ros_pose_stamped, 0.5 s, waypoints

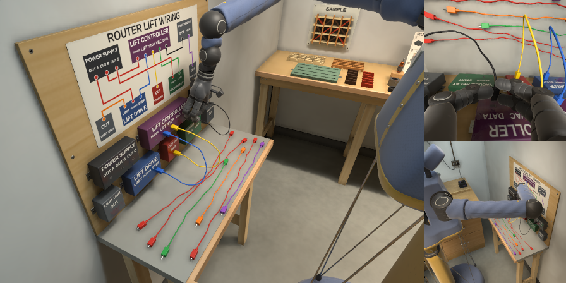R 781 -150 216, 23 7 -97, 4 100 8, 5, tips 0 -15 159, 15 9 164, -15 15 162. Base. Camera 335 681 768, 33 -74 -58, -91 -40 0
pose: {position: {x: 0.7814, y: -0.1503, z: 0.2163}, orientation: {x: 0.024, y: 0.992, z: 0.040, w: 0.116}}
gripper: {position: 0.0046}
thumb: {thumb_x: 0.0000, thumb_y: -0.0150, thumb_z: 0.1586}
index: {index_x: 0.0152, index_y: 0.0089, index_z: 0.1643}
middle: {middle_x: -0.0152, middle_y: 0.0154, middle_z: 0.1618}
base: {forward: 0.0000, left: 0.0000, turn_left: 0.000}

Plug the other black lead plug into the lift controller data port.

pose: {position: {x: 0.7936, y: -0.1541, z: 0.2180}, orientation: {x: 0.027, y: 0.992, z: 0.062, w: 0.103}}
gripper: {position: 0.0000}
thumb: {thumb_x: 0.0000, thumb_y: 0.0104, thumb_z: 0.1397}
index: {index_x: 0.0152, index_y: -0.0183, index_z: 0.1440}
middle: {middle_x: -0.0152, middle_y: -0.0081, middle_z: 0.1463}
